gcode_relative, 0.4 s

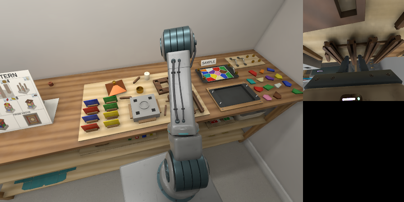R 439 -187 49, -64 4 -76, -6 -100 0, 29. Camera -4 128 682, 60 -18 -78, -29 -96 0

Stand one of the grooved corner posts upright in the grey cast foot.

G91 G1 X-10.1 Y0.8 Z-12.4
